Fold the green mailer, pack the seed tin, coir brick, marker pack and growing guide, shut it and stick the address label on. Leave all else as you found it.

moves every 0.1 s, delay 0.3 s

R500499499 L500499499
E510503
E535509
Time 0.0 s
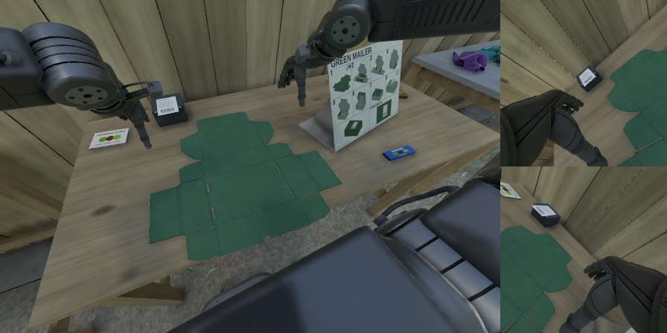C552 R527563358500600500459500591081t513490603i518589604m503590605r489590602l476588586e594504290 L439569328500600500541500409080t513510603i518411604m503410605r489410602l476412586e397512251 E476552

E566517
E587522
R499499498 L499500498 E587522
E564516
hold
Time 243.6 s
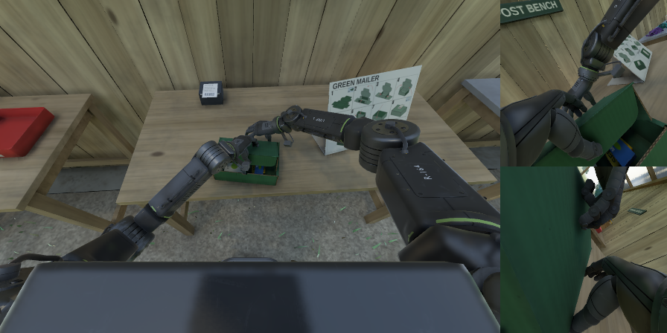C558 R508647373485596522402482510081t512490603i518580606m503590605r489590602l476588586e571574306 L501631344536592516468528409055t513494605i520427605m505427605r492466555l482467550e424617266 E500558

Rt504499499
Rt502499500 Lr500501501
Rt503501500i503495501
Rt500502500
Rt502503500
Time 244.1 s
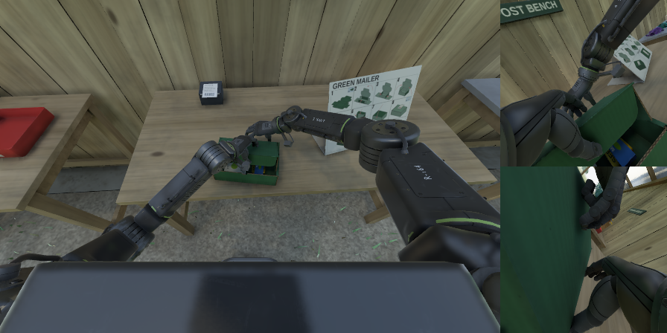C558 R508647372484596522402482510081t515490602i518581606m503590605r489590602l476588586e571575306 L501631344536592516468528409055t513494605i520427605m505427605r491466555l482467550e424617266 E500558

Rt499503501
Rt501502501 Lr500500501
Rt500502501
Rt503501500 Lr500499501
Rt502501500
Rt500501500
Rt502501500
Rt501501500
Ri503495501
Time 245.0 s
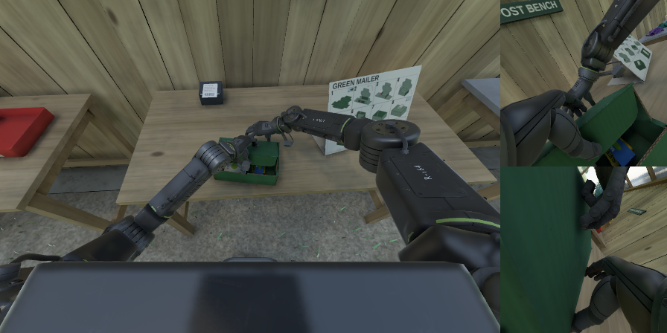C558 R508647372484596522402482510079t515493603i517581606m503590605r489590602l476588586e571575306 L501631344536592516468528409055t513494605i520427605m505427605r492466556l482467550e424617266 E500558

Rt499500500 Lr500500499
Rt498500500
Rt502500500
Rt498499500 Lr500501500
Rt499497501
Rt499496500 Lt497494499
hold
Rt503498499i503495501
Rt503498499 Lt498495500
Rt503497499
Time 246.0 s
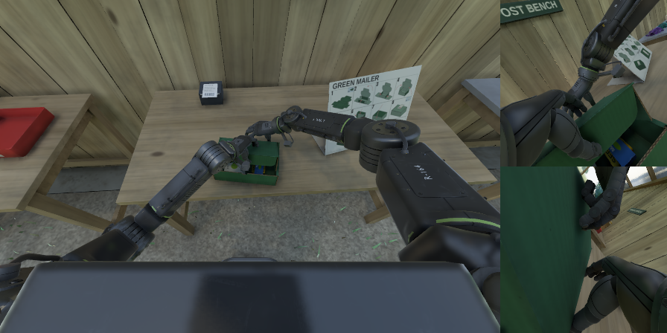C558 R508647372485596522402482510081t511491603i517580606m503590605r489590602l476588586e571574306 L501631344536592516468528409054t512494604i520427605m505427605r492466556l482467550e424617266 E500558

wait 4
Rt503499500
Rt503500500i503496501
Rt503501500 Lt498495501
Rt504502500 Lr499500500
hold
Rt503501500i503496501
Rt503501500 Lt498495500
Ri503497501
hold
hold
Ri503497501 Lr501500500
Ri503498500 Lt498495499
hold
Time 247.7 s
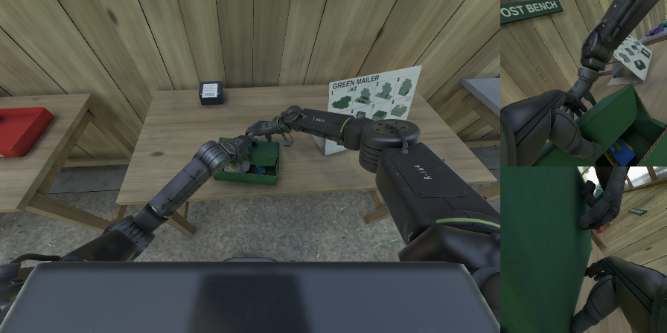C558 R508647372485596522402482509079t513494603i517582606m503590605r489590602l476588586e571574306 L501631344536592516468528409055t512494605i520427605m505427605r491466555l482467550e424617266 E500558

Ri503499500
Lt499495500
Lr500500501
hold
hold
hold
hold
hold
hold
hold
Lt498495500
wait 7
Lr499500501
hold
hold
hold
Ri503499500
Lt498495501
hold
L500502498502500499500r501500500
L499508494505499498500t499495500
Ri503498501 L498513490508499496500
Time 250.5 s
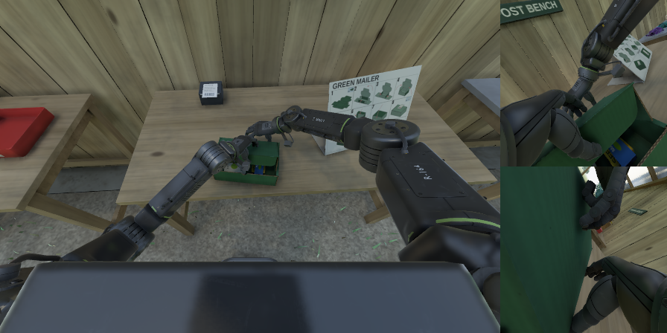C558 R508647372485596522402482509079t513495603i517582606m503590605r489590602l476588586e571574306 L501631344536592516468528410055t512495605i520427605m505427605r491466556l482467550e424617266 E500558

L498514489509498496500
L498512490509498495500
L498510491509497496500r500501500
L499508488504499498500
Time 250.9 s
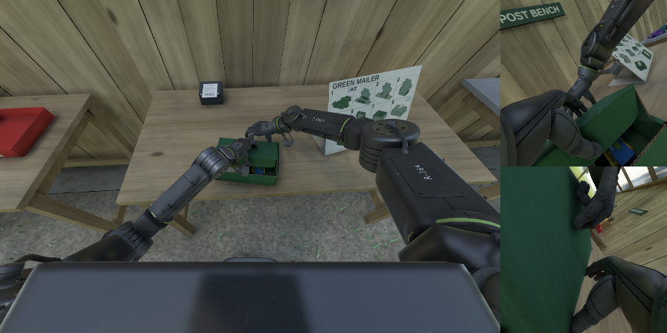C558 R508647372485596522402482509079t513495603i518582606m503590605r489590602l476588586e571574306 L501633343537591520469532410055t512494605i520427605m505427605r492466556l482467550e424618263 E500558

L501504481496501502500t500495499
Rt499498500i501498500 L501503476486504506500t501495499
Rt497496500i499503499 L501506476480506508500e492490520
Ri498508498 L500510481479506509500
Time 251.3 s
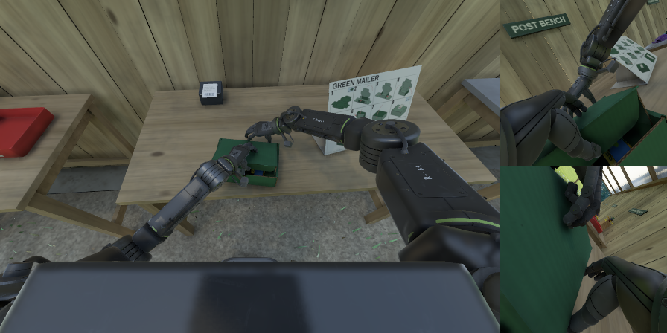C558 R508647372485596522402482509079t516494603i520581606m503590605r489590602l476588586e571574306 L501636340540587529473541413055t511495605i520427605m505427605r492466556l482467550e424621255 E500558

Ri498509498 L499514488484505507500m500507500
Rt499499500 L499516493490503505500t500499501m500508500
L499516495494502503500t500503501m500508500
L499514496496501502500m500507500
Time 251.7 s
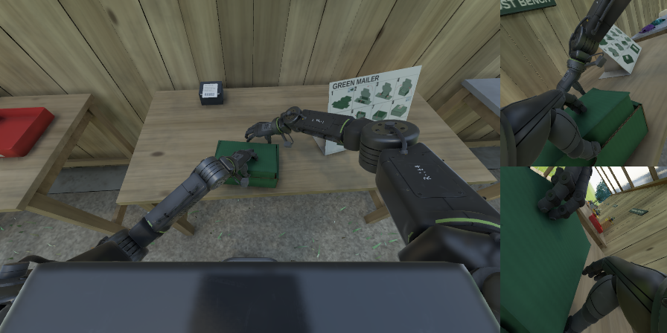C558 R508648372485596522402483509081t513490603i519585605m503590605r489590602l476588586e571575306 L501639333533594509465521409055t512491604i520426605m505421605r492467556l482467550e422619259 E500558

L500509497497501501500t500503500m500507500
hold
hold
hold
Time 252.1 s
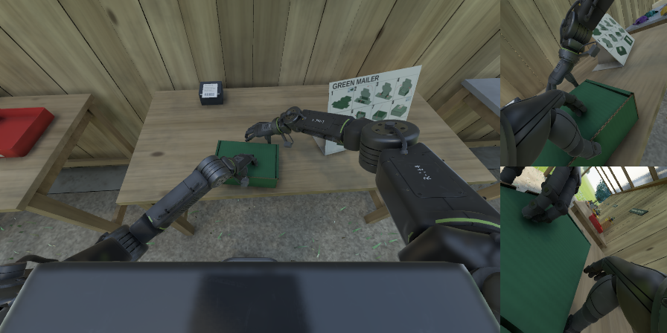C558 R508647372485596522402483509081t513489603i518589604m503590605r489590602l476588586e571575306 L500643331530595502463514408054t512493605i520426605m506425605r492467556l482467550e421618261 E500558

Lm499507501
R500497500t500507502i500498501m500498500r500498500l500499501 L500503498t501499500i500502500m499506501
R501483503t500512501i500493501m500492500r500492500l500494503 L497484500499499501500t501493500i500507500m499509501
R502466505t500516501i500488501m500488500r500488500l500491504 L492462504501498501500t501497500i500501500m499503501
R510452496500501499500i500488500m500488500r500488500 L477453516509493502500t501482498i500508500m499509499r500499498l500500499
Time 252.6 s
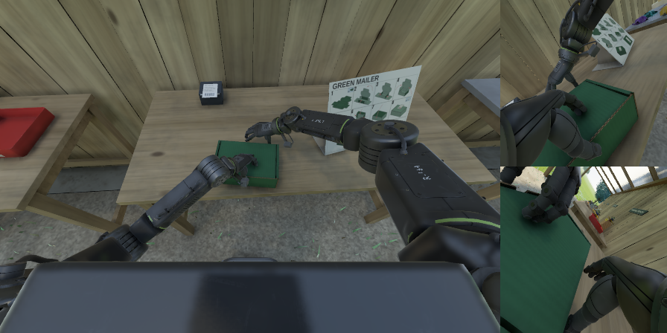C558 R508648372485596522402483509081t513489603i518589604m503590605r489590602l476588586e571575306 L500643331530595502462514408056t512494605i520426605m506425604r492467556l482467550e421618261 E500558

R520448481498502498500t500510500i500489500m500488500r500488500l500494503 L460458527518487503500t503465490i499517497m500516495r500500497l500500498
R534460462497503496500t500511500i500489500m500488500r500488500l500491502 L446471535525482504500t500501500i500501500m500501500r499500500l500501500
R545477449495503496500t500506500i500489500m500488500r500488500l500490502 L441478539529480504500t499508501i501500500m500500501r500500501
R552491441494503495500t500504500i500496500m500495500r500495500 L439481542530479505500i501495501l500500501
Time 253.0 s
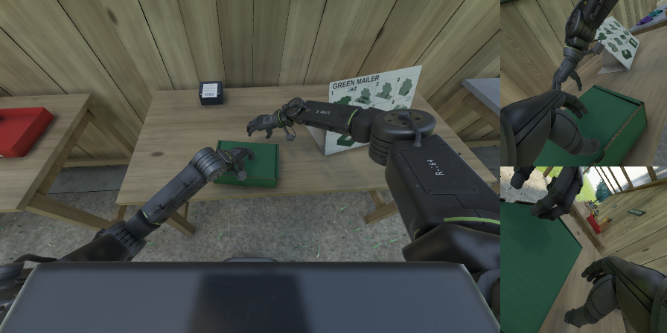C558 R509640373485596522402483509061t513504605i518577605m503579605r489579602l477580589e574569306 L498635333529596504464515408044t513488605i520431606m505431605r492467555l482467550e420617263 E500558

R555498438493503495500t500499500i500499500m500498500r500496500l500495500 L438484543530479505500t499506501l500500501
R555500438493503495500t500510498i500495499m500498499l500496500 L438485544530479506500e503507483
R555500437493504495500t499500500i500498500m500498500l500499500 L440486542529480506500e511509486
R554500437493504495500t500506500i500496500m500497500l500498500e547487453 L455489530521485505500e513508491
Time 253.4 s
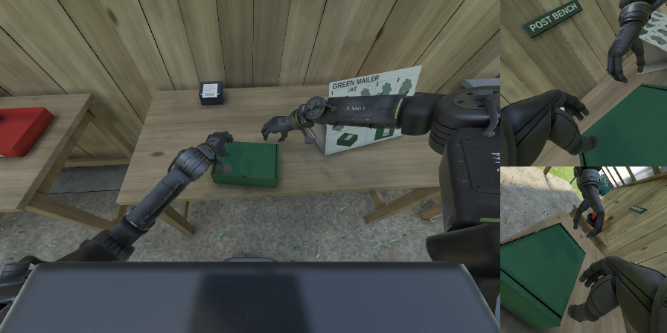C558 R524630357491598519402488514041t513513605i518566605m503566605r489566602l477569592e592554302 L477626348519589540484543411035t513484604i520436605m505436605r492466555l482467550e414616258 E500558

R554500437492503495500t500498500i500500501m500499500e549500445 L474494516
R555500437492503495500e550514435 L490498505
R556500437493503495500t500498500i500501500e547521427
R556500438493503495500e540524420 Le503502501
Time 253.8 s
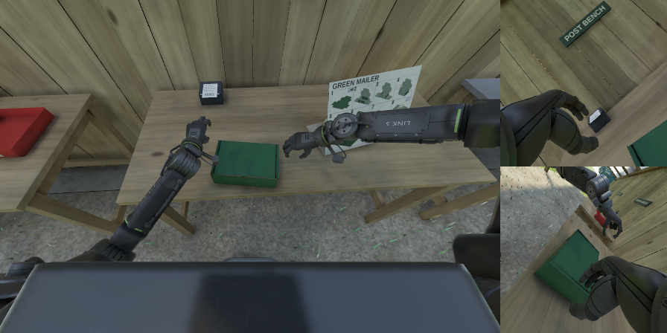C558 R542630337497599513402495518034t513517604i518563605m503563605r489564602l477566592e607545289 L459621361504575566498566425036t513485605i520436605m505436605r492466555l482467550e416618253 E500558

R556500438493503494500e532519418 L500500499501500500500
R556500438493503494500
R554500440493503494500
R539500455
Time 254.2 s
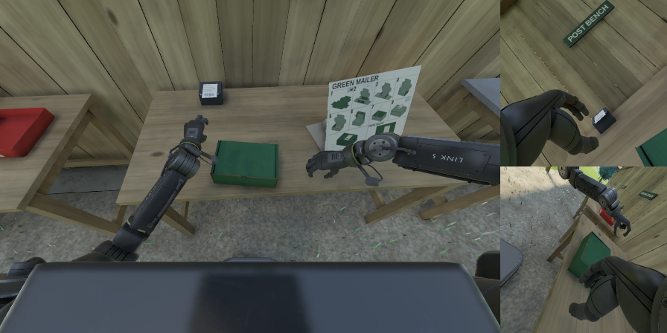C558 R559630318502600505402500522036t512515604i518563606m503563605r489564602l477565592e622550267 L458621363502574568499568426036t513485605i520436605m505436605r492466555l482467550e417619252 E500558

R522500473
hold
R502501497 L498500501
R500500499499500499500
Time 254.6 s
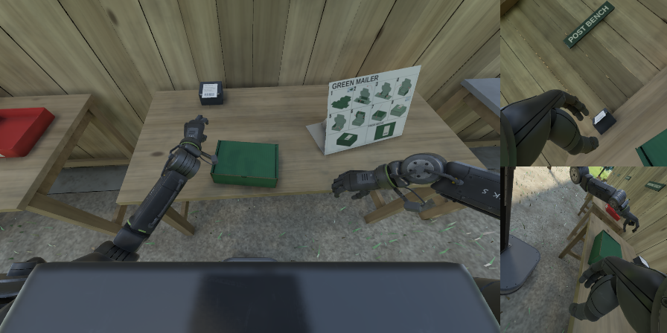C558 R575629301507600499403507525036t512515604i518563605m503563605r489564602l477565592e629554241 L458621363503573568498568427036t513485605i520436605m505436605r492466555l482467550e417620253 E500558

hold
hold
hold
hold
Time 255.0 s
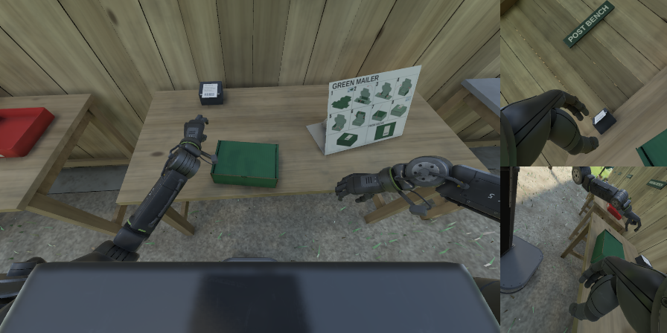C558 R576630299508600498403508524036t512515604i518563605m503563605r489564602l477565592e629554238 L458621363502573568498568427036t513485605i520436605m505436605r492466555l482467550e417619252 E500558

hold
hold
L498499499
hold
hold
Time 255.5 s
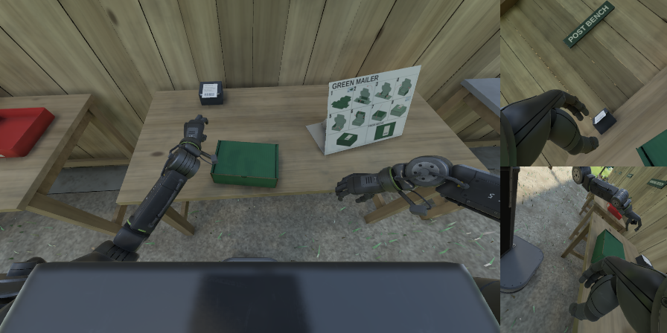C558 R576630299508600498403508524036t512515604i518563605m503563605r489564602l477565592e629554238 L458621363502573568498568427036t513485605i520436605m505436605r492466555l482467550e417619253 E500558

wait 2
B502500501
B510499503
B522498505
B535497507
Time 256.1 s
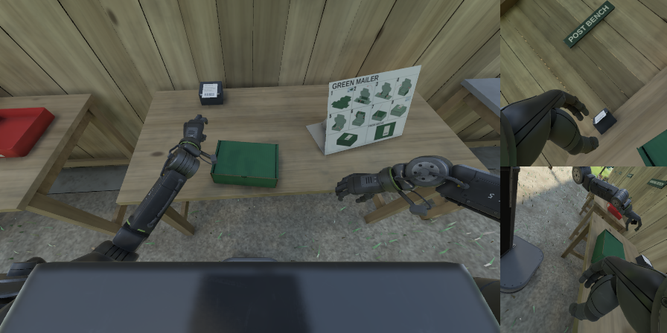C558 R576630299508600498403508524036t512515604i518563605m503563605r489564602l477565592e629554238 L457620363502573568498568427036t513485605i520436605m505436605r492466555l482467550e417619253 E500558

B545496509
B553496511
B557495512
B557495513
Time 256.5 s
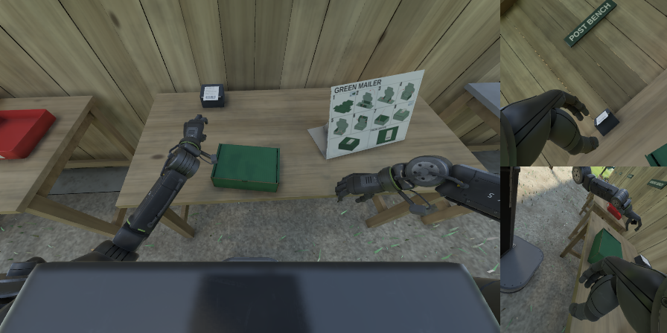C558 R576629300508600498403508524036t512515604i518563605m503563605r489564602l477565592e629554241 L457620364502573569498569427036t513485605i520436605m505436605r492466555l482467550e417620255 E500558

B555495512
B549496511
B541497509
B531498507
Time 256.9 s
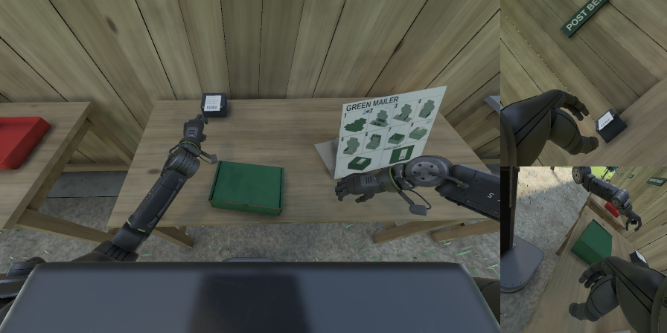C558 R576630299508600497403508524036t512515604i518563605m503563605r489564602l477565592e629554238 L457621363502573568498568427036t513485605i520436605m505436605r492466555l482467550e417619252 E500558

B519499504
hold
hold
hold
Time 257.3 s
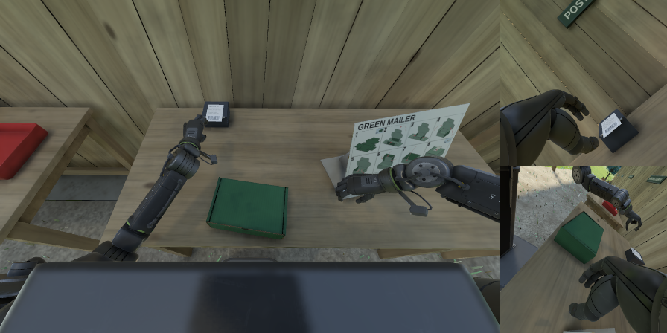C558 R576630298508600497403508524036t512515604i518563605m503563605r489564602l477565592e629554236 L457621362502573568498568427036t513485605i520436605m505436605r492466555l482467550e417619251 E500558

hold
hold
hold
hold
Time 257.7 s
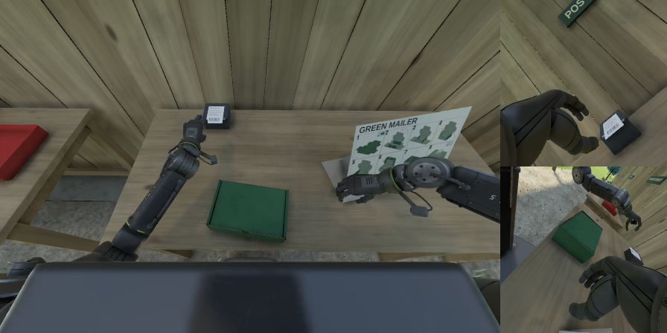C558 R576629299508600498403508524036t512515604i518563605m503563605r489564602l477565592e629554237 L457620362502573568498568427036t513485605i520436605m505436605r492466555l482467550e417619252 E500558

hold
L499505515506499500500
L499512534511498500500
L500520548514498500500
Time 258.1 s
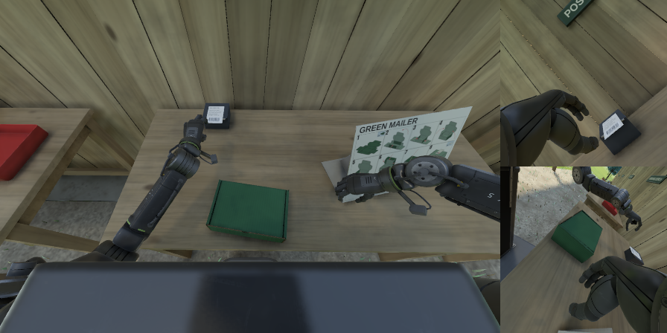C558 R576630299508600497403508524036t512515604i518563605m503563605r489564602l477565592e629554238 L457621363502573568498568427036t513485605i520436605m505436605r492466555l482467550e417619252 E500558

L501525550514498501500
L501534543510499501500
L501540533
L503535519
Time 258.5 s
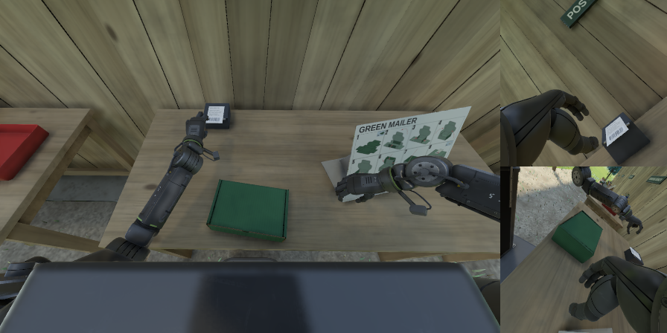C558 R576630299508600498403508524036t512515604i518563605m503563605r489564602l477565592e629554239 L457623372501567574500574433036t513485605i520436605m505436605r492466555l482467550e425621256 E500558

hold
hold
hold
hold
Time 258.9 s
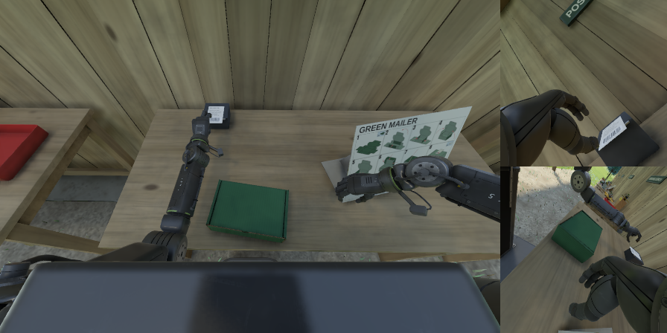C558 R576630299508600498403508524036t512515604i518563605m503563605r489564602l477565592e629554238 L457634384500560580499580440036t513485605i520436605m505436605r492466555l482467550e448623261 E500558

hold
hold
hold
hold
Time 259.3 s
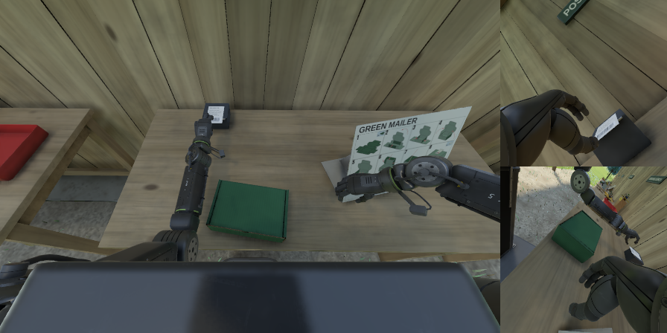C558 R576630299508600498403508524036t512515604i518563605m503563605r489564602l477565592e629554238 L458636385500560580499580440036t513485605i520436605m505436605r492466555l482467550e453622262 E500558

Le489500502
Le474500503
L499499500e458498506
Le450494509
Le447490513
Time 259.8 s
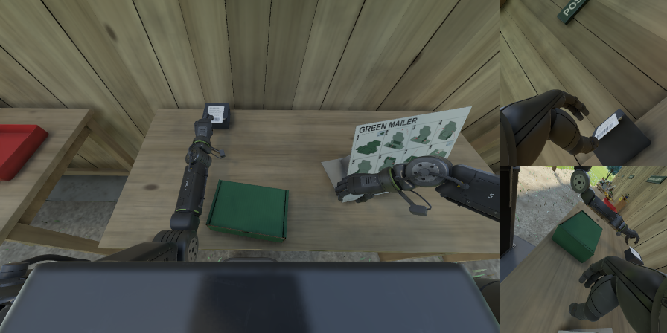C558 R576630299508600498403508524036t512515604i518563605m503563605r489564602l477565592e629554238 L458636385500560580499580440036t513485605i520436605m505436605r492466555l482467550e452622262 E500558

Le448485516
L499503500t500496500i500503500m500502500e455482520
L499516511t500494500i500505500m500504500e478481528
L499530525i500505500m500504500e503479539
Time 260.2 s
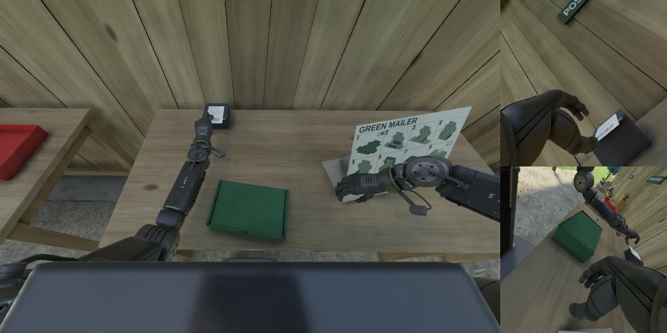C558 R576630299508600498403508524036t512515604i518563605m503563605r489564602l477565592e629554238 L458636385500560580500580440036t513485605i520436605m505436605r492466555l482467550e438621264 E500558

L500529535500500499500t500495500i500505500m500504500e519476546
L500519537t500496500i500505500m500504500e522473547
L500507526t500496500i500505500m500504500e516479534
Lt500496500i500505500m500504500
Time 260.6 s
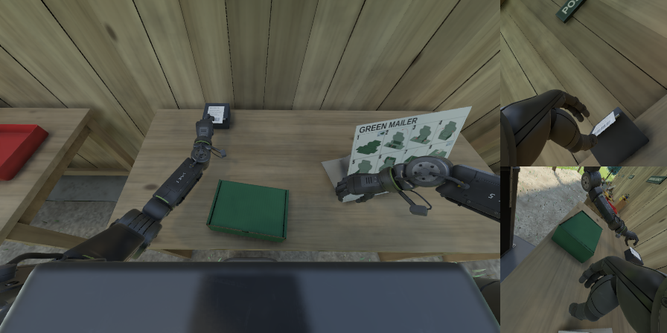C558 R576630299508600498403508524036t512515604i518563605m503563605r489564602l477565592e629554238 L458640389500560580500580440027t513480605i520440605m505440605r492466555l482467550e429615273 E500558

Lt500496500i500505500m500504500
L499498500t500496500i500505500m500504500
Lt500495500i500505500m500504500
Lt500495500i500505500m500504500
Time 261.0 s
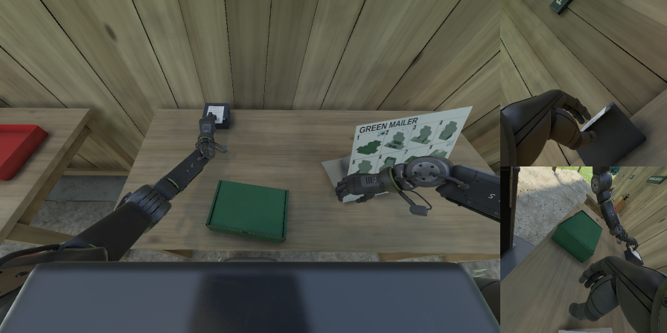C558 R576630299508600498403508524036t512515604i518563605m503563605r489564602l477565592e629554237 L458645398500560580500580440018t513476605i520446605m505444605r492466555l482467550e434608284 E500558

Lt500495500i500506500m500504500
Lt500495500i500506500m500504500
L499499498i500501500m500504501
L499497498t500500499m500504500
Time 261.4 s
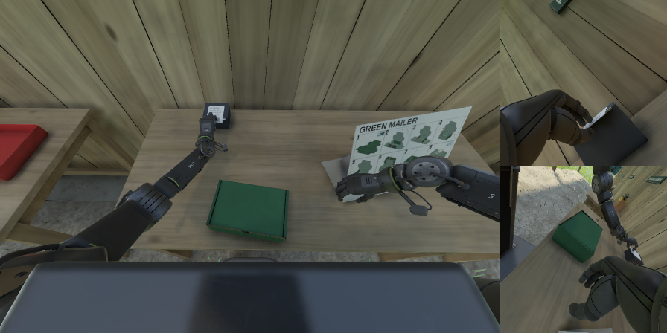C558 R576630299508600498403508524036t512515604i518563605m503563605r489564602l477565592e629554238 L458645399500560580500580440007t513470605i520452606m505449605r492466555l482467550e434608285 E500558

L499486496t500500499i499500499m500505500
L499470494t500494498i499506498m500502498
L499449487t501487497i498508498m500503498r500500499l501500498
L500432478t501483494i498509497m500505496r500500497e475512473
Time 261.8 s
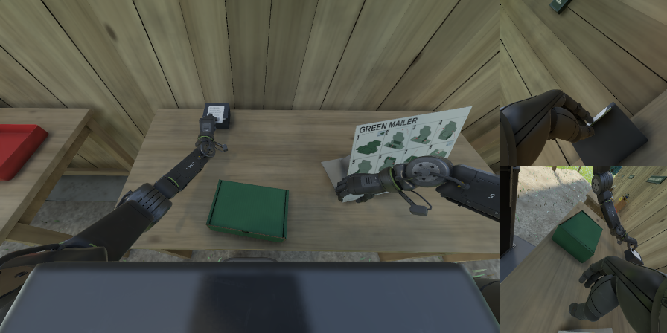C558 R576630299508600498403508524036t512515604i518563605m503563605r489564602l477565592e629554238 L458645399500560580500580440002t513469605i521454606m505453606r492466555l482467550e434608285 E500558

L510429465i498509496e469507474
L521437454502502501500t502488495i498508497l501500498
L537455445502503501500i498507497r500500498l501500498
L547471439502504500500m499504498r500500498
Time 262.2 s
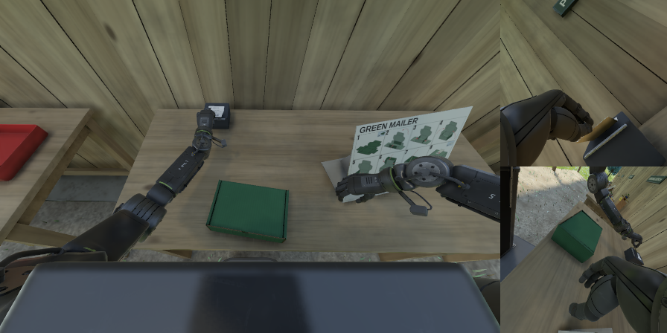C558 R576630299508600498403508524036t512515604i518563605m503563605r489564602l477565592e629554237 L458632395500560580501580440000t513463604i520458605m505456604r492466554l482467549e430612278 E500558

L553480436502503500500r500500498l500500498e505516473
L555484434503503499500r500500498l500500498e511517473
L555484434503503499500r500500498l500500498
L554485434503504499500t501498499i498503499m500501500r500500498l500500498
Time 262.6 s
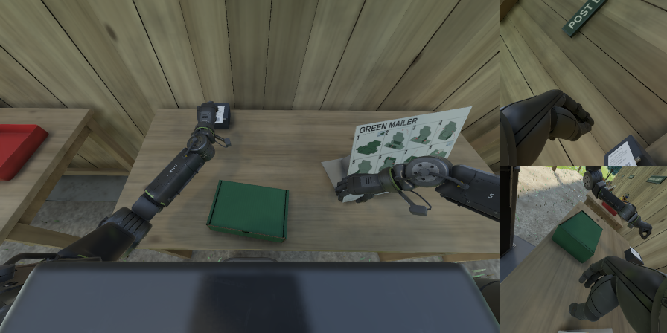C558 R576630299508600498403508524036t512515604i518563605m503563605r489564602l477565592e629554238 L466616383501559581499581441000t513462603i520458605m506456604r492466552l483467547e422615270 E500558

L554485435503504500500t501500500i499501500m500499501r499499499l500499499
L551486438503504500500l500499500
L538489454i499503499r499499501l500499501
hold
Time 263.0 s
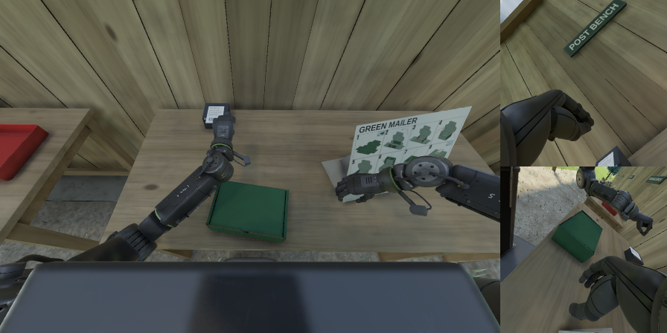C558 R576630299508600498403508524036t512515604i518563605m503563605r489564602l477565592e629554238 L483611362504557582497582443000t512461603i520459605m505456604r492467549l483467545e426620261 E500558

Lr500499502l500500501
Lr500500501l500500501
hold
hold
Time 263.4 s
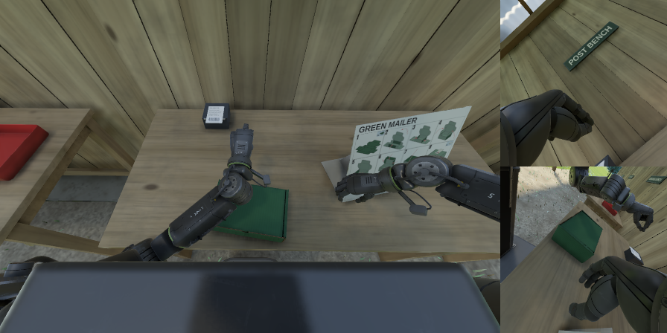C558 R576630299508600498403508524036t512515604i518563605m503563605r489564602l477565592e628554239 L499606344507555584495584446000t512463604i520458605m505455605r491466549l482466545e433624254 E500558

hold
hold
L500499498
hold
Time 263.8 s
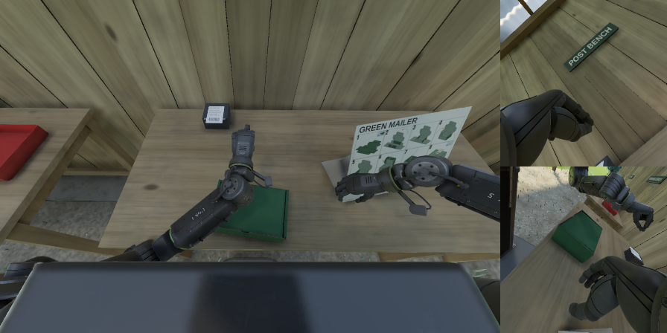C558 R576630299508600498403508524036t512515604i518563605m503563605r489564602l477565592e629554238 L499606343507554584495584446000t512463604i520458605m505455605r491465550l482466546e434624254 E500558

hold
L484507513500499500500t501500500i500500499m501499500r500500501l501500501e488496506
L468515527501498500500t500508501i501492501m501492501r500500502l500500501e478493509
L454521540501497500500t500518501i501483501m500484501r500500503l500500501e472490512
L448524544t500520500i501482500m500483500l500500501
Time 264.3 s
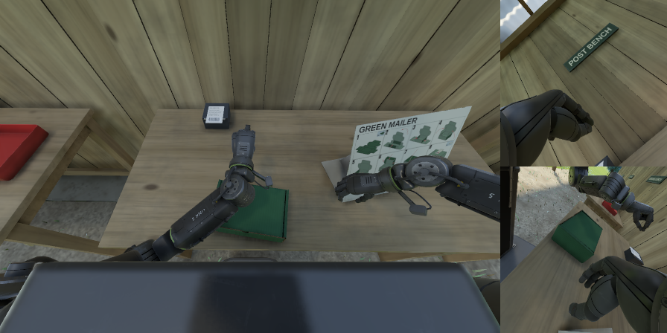C558 R576630299508600498403508524036t512515604i518563605m503563605r489564602l477565592e629554238 L500606343507554584495584446000t512464604i520458605m505455605r491465550l482466546e434624254 E500558

L447523544500497499500t500515500i499486499l500500501
L448523543500497500500r500500502l500500501
L449523543500496500500m500498500l500500501
L449524544501497500500l500500501e488490516
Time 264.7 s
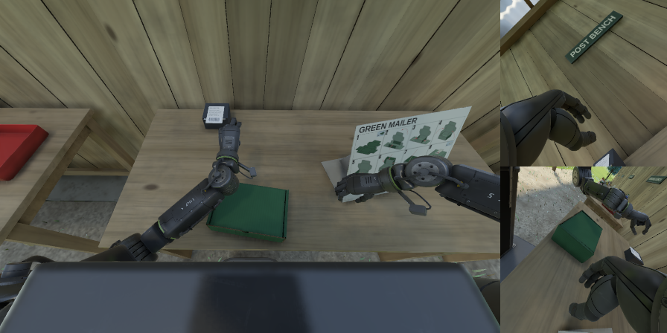C558 R576630299508600498403508524036t512515604i518563605m503563605r489564602l477565592e629554238 L486613355505554584496584446027t512480604i521442606m505440605r491466553l482466547e427622257 E500558

L449525544501497500500l500500501e492490518
L451528544501497500500r500501501e496491520
L463537541l501500501e507493523
L476544536e515493527
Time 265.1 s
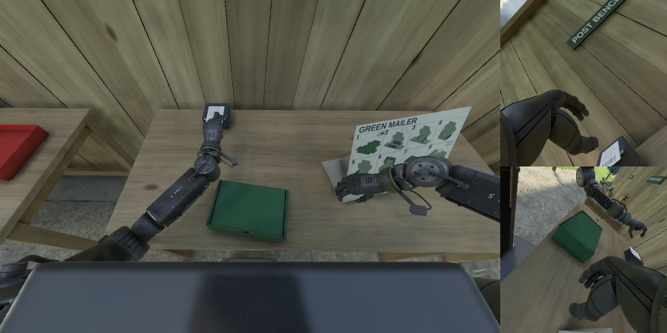C558 R576630299508600498403508524036t512515604i518563605m503563605r489564602l477565592e629554238 L470621370503553585498585447036t512485604i520437605m505437605r491466555l481466548e422619260 E500558

L489536524
L496521512l500501501
hold
hold
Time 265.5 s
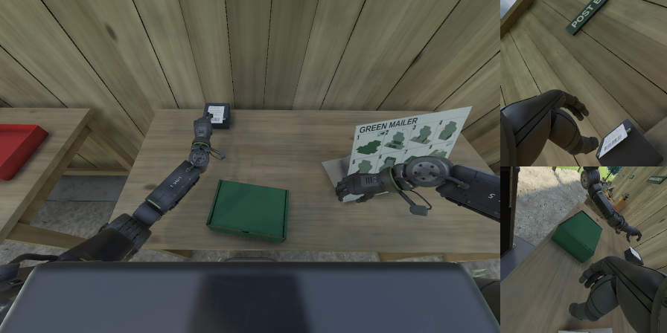C558 R576630299508600498403508524036t512515604i518563605m503563605r489564602l477565592e629554238 L459630382501553585499585447036t512485604i520437605m505437605r492466556l482466549e422616267 E500558

hold
hold
hold
hold
